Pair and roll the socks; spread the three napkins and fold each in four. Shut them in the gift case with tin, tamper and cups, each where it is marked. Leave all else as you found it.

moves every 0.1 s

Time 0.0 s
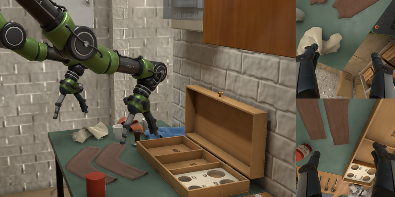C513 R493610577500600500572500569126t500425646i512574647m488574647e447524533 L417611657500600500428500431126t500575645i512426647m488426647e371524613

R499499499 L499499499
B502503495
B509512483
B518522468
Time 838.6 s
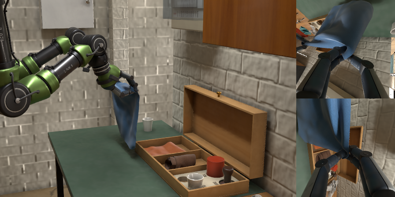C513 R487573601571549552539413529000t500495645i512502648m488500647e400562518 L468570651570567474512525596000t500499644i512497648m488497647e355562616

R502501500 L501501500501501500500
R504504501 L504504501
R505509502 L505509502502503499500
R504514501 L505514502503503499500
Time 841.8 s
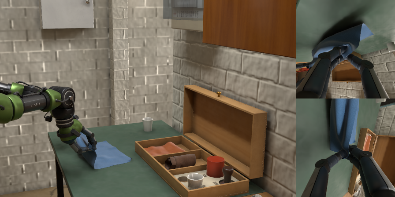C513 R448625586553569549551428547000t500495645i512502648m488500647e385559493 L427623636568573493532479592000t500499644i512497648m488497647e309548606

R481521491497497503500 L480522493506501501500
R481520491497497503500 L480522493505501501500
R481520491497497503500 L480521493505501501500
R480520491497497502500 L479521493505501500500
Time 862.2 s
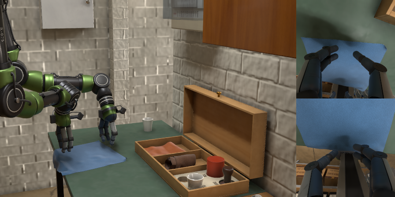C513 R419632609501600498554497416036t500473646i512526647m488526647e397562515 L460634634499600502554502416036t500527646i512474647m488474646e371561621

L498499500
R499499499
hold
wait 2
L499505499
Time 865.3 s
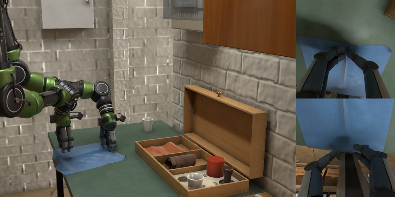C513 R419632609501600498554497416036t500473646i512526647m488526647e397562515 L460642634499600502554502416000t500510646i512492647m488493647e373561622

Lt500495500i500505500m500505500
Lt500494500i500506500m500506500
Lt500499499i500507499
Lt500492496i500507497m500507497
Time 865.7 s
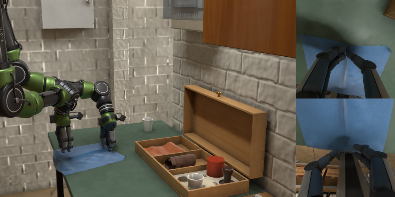C513 R419632609501600498554497416036t500473646i512526647m488526647e397562515 L460642634499600502554502416000t500509647i512494648m488495648e373561622

Lt500482491i500514493m500514493
Lt500473485i500519489m500520489
Lt500473484i500520489m500521488
Lt500474485
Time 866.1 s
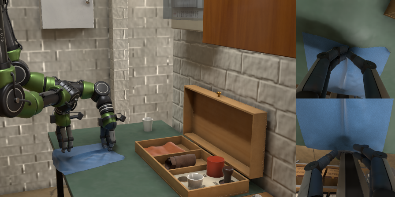C513 R419632609501600498554497416036t500473646i512526647m488526647e397562515 L460642634499600502554502416000t500507646i512496646m488496647e373561622

Lm500521489
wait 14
L499500499
L500498500
L503496501
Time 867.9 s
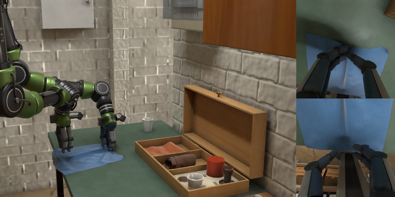C513 R419632609501600498554497416036t500473646i512526647m488526647e397562515 L460642634499600502554502416000t500507645i512497646m488496647e373561622

L506495502500501500500
L509495503
L510497503500502500500
L511498504
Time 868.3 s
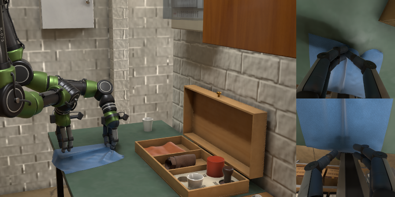C513 R419632609501600498554497416036t500473646i512526647m488526647e397562515 L463641635499600502552502415000t500506645i512497646m488496647e375560623

L511499503500502500500
L511499503
L510499503500502500500
L510499503500502500500
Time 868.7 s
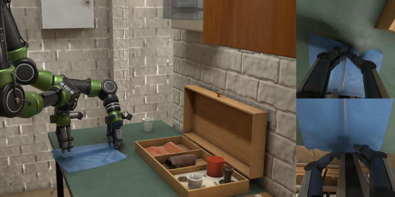C513 R419632609501600498554497416036t500473646i512526647m488526647e397562515 L467641637499600501551502414000t500506645i512497646m488496647e380559625

L510499503500502499500
L508499503500502500500
L507499502
L504499501500501500500
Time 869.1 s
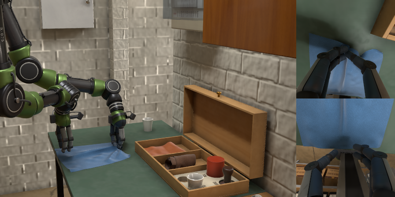C513 R419632609501600498554497416036t500473646i512526647m488526647e397562515 L470641638499600501549502413000t500506645i512497646m488496647e384558626

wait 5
L500500499
hold
hold
hold
R499504502500502500500
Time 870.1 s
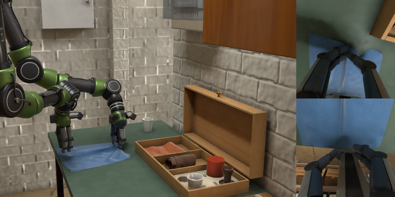C513 R419632609501600498553497416036t500473646i512526647m488526647e397562515 L471641638499600501549502413000t500506645i512497646m488496647e385558626

R500508504500505500500
R500512505500507500500
R500514506500508500500
R500515505501507500500
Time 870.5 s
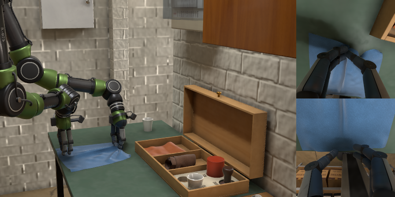C513 R419636611501600497547497412036t500473646i512526647m488526647e398562517 L471641638499600501549502413000t500506645i512497646m488496647e385558626

R500516503500505500500
R500515501
R499514500
R499511499
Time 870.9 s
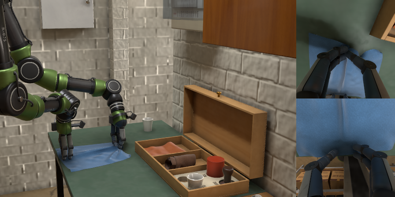C513 R419641611501600497544497410036t500473646i512526647m488526647e398562518 L471641638499600501549502413000t500506645i512497646m488496647e385558626

R499507499
R499504500
hold
hold
hold
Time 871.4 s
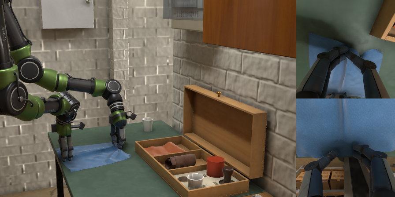C513 R419642612501600498544498410035t500474645i512526647m488526647e398562519 L471641638499600501549502413000t500506645i512497646m488496647e385558626

R500502498t500502501i500496500m500497500
Rt500504501i500495500m500495500
Ri500495500
Rt500505500i500495500m500495500
Rt500505500i500495500m500495500
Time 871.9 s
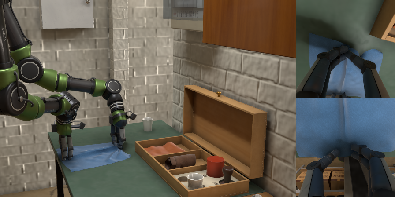C513 R419642612501600498544498410026t500478646i512521647m488521647e398562519 L471641638499600501549502413000t500506645i512497646m488496647e385558626

Rt500505500i500495500m500495500
Rt500505500i500495500m500495500
Rt500505500i500495500m500495500
Rt500504500i500495500m500495500
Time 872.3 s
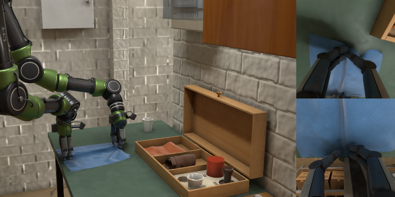C513 R419642612501600498544498410015t500483645i512516647m488516647e398562519 L471641638499600501549502413000t500506645i512497646m488496647e385558626

Rt500504500i500495500m500495500
Rt500505500i500494500m500495500
Ri500494500m500495500
Rt500504500i500494500m500495500
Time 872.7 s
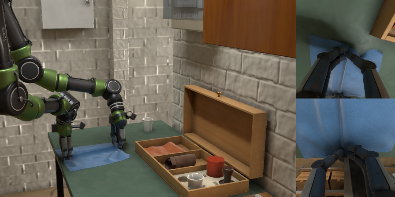C513 R419642611501600498544497410006t500488645i512511647m488510647e398562519 L471641638499600501549502413000t500506645i512497646m488496647e385558626

R499502499500500500500t500504500i500494500m500495500
Rt500504500i500494500m500494500
Rt500504501i500494500m500494500
Rt500505500i500499499m500494499
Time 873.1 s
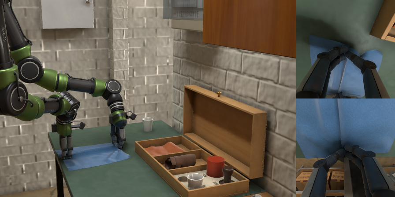C513 R419642612501600498544498410000t500491646i512506647m488505647e398562519 L470641638499600501549502413000t500506645i512497646m488496647e385558626

Rt500505500
Rt500506500m500497500
Rt500504498i500496499m500496498
Rt500512493i500488495m500489494
R499503497t500520487i500481492m500481490
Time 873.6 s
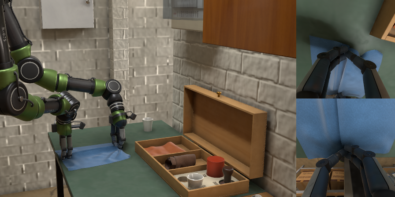C513 R419642612501600498544498410000t500495645i512504646m488502647e398562519 L471641638499600501549502413000t500506645i512497646m488496647e385558626

Rt500523485i500481490m500480489
Rt500522486i500482491
hold
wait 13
R499496499 L499495499500501500500
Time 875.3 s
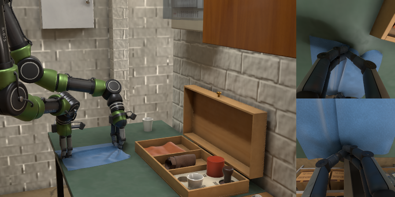C513 R419642612501600498544498410000t500496644i512501645m488500646e398562519 L471641638499600501549502413000t500506645i512497646m488496647e385558626

R498489499500501500500 L499490499500502500500
R498479500501501501500 L499482499500503499500
R497472500502501501500t500520488 L499476499499503499500
R496467501502502501500 L497472498499504499500
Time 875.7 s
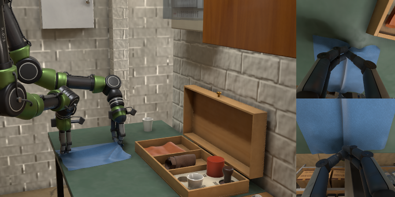C513 R418636612500600499543499410000t500498643i512500645m488500646e398562517 L471635638500600501546501411000t500506645i512497646m488496647e383558626

R495466501 L496470497499504500500
R493465502501503500500t500520488m500483491 L495469497499504500500
R491466502500503500500 L495468496500504500500
R489467502500503500500t500510495i500494497m500495496 L493468495500504500500
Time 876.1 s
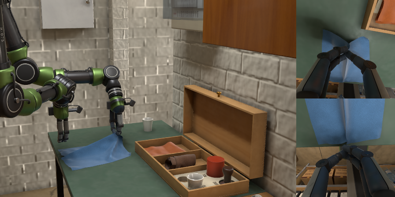C513 R416624613500600500540500408000t500498643i512500645m488499646e397562514 L469624637500600500542500409000t500506645i512497646m488496647e381559625

R488468501500503500500t500509497i500495498m500496497 L490468494500504500500
R486468501500503500500t500509496i500494497m500495496 L488468494500504500500
R485470501500503500500t500512494i500491496m500492496 L488468493500504501500
R486475501t500504498i500497499m500497499 L489473494
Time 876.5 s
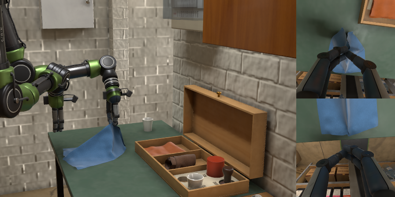C513 R412614613500600500537500407000t500497644i512502646m488502646e396562513 L465614635500600500537500407000t500506645i512497646m488496647e377560624

R489481501500502500500t500502498i500499499m500499499 L491479495500502501500
R493488500t500499500i500501500m500501500
Rt500499500i500501500m500502500 L497494498
Rt500501500m500501500
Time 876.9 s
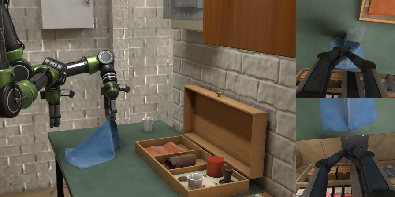C513 R410610613500600500536500407000t500496644i512503646m488503646e396562513 L464610634500600500536500407000t500506645i512497646m488496647e376560623

Ri500499500m500499500
Rm500499500
Ri500499500
Rt500500499i500500499m500500499
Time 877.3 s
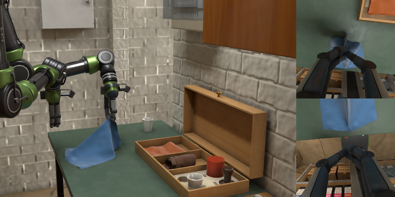C513 R410610613500600500536500407000t500496645i512503646m488503646e396562513 L464610634500600500536500407000t500506645i512497646m488496647e376560623

Rm500501500
R501502499t500497500i500503500m500503500
R503507499t500489501i500511501m500511501
R506513499499499500500t500481501i500516501m500516501
R510519499t500482501i500518501m500518501
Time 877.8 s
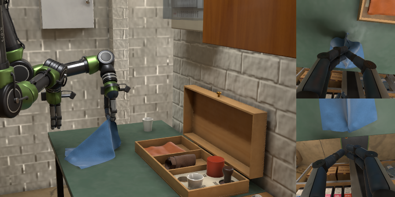C513 R411612613500600500536500407008t500487645i512512646m488512647e396562513 L464610634500600500536500407000t500506645i512497646m488496647e376560623

R512523499499499500500
R514525499499499499500t500495500i500507500m500507500
R515525499499498499500i500502500
R516524499
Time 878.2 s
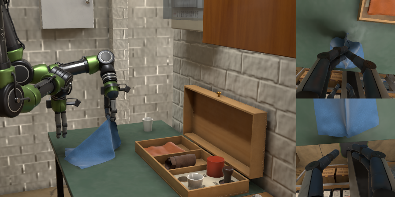C513 R415620613500600498537498407031t500475645i512524647m488524647e397562515 L464610634500600500536500407000t500506645i512497646m488496647e376560623

R517524500t500501500m500499500
R517524501500499499500
R516525501
R513526501
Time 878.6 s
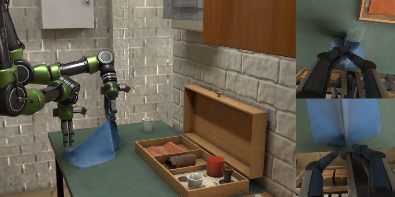C513 R421628614501600498539498408030t500476645i512523647m488523647e398562518 L464610634500600500536500407000t500506645i512497646m488496647e376560623

R510527501
R507528501500500500500
R504526500
R502521499
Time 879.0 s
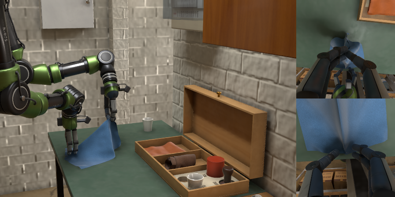C513 R424638614501600497539497408030t500476645i512523647m488523647e399562521 L464610634500600500536500407000t500506645i512497646m488496647e376560623

R500514499
hold
hold
hold
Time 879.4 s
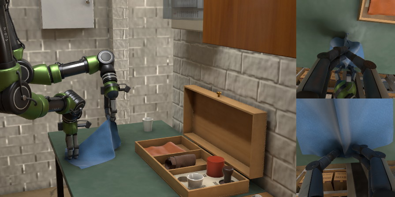C513 R425642614501600498539497408030t500476645i512523647m488523647e400562522 L464610634500600500536500407000t500506645i512497646m488496647e376560623

hold
R499501500
R500503500
R500503500
hold
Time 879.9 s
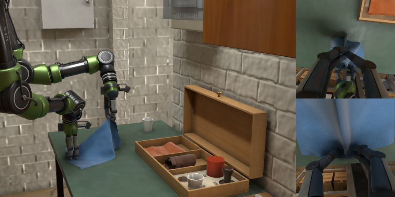C513 R425642614501600498539498408030t500476645i512523647m488523647e400562522 L464610634500600500536500407000t500506645i512497646m488496647e376560623

hold
Rt500503501i500496500m500496500
Rt500504501i500494500m500494500
Rt500505500
Rt500506500i500494500m500494500
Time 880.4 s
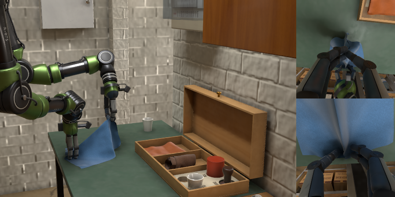C513 R425642614501600498539498408023t500479646i512519647m488518647e400562522 L464610634500600500536500407000t500506645i512497646m488496647e376560623

Rt500506500i500494500m500494500
R499501498t500506500i500494500m500494500
Rt500506500i500494500m500494500
Rt500506500i500494500m500494500
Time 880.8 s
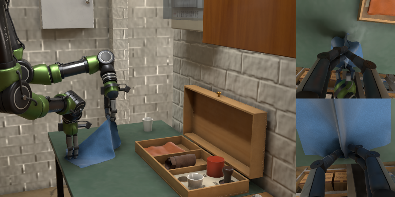C513 R425642614501600498539498408010t500485646i512513647m488512647e400562522 L464610634500600500536500407000t500506645i512497646m488496647e376560623

Rt500506500i500494500m500494500
Rt500506499i500494499m500494499
Rt500507499i500494499m500493499
Rt500507499i500494499m500494499
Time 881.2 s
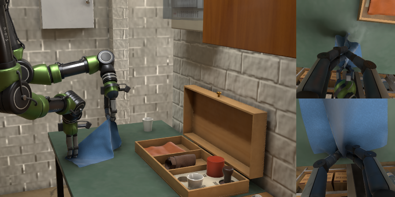C513 R425642614501600498539498408000t500490646i512507647m488506647e400562522 L464610634500600500536500407000t500506645i512497646m488496647e376560623

Ri500494500m500494500
Rt500501499m500494499
Rt500510495i500493496m500491496
Rt500520490i500486492m500484492
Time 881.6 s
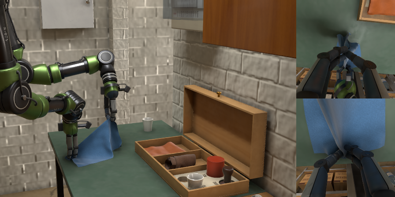C513 R425642614501600498539498408000t500490646i512504647m488504648e400562522 L464610634500600500536500407000t500506645i512497646m488496647e376560623

Rt500528484i500481489m500479488
Rm500480489
hold
hold
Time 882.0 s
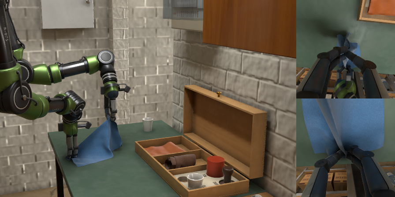C513 R425642614501600498539498408000t500493645i512503646m488503647e400562522 L464610634500600500536500407000t500506645i512497646m488496647e376560623

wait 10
R496497498
R493493497
R489486496501500500500
R486480496502500501500
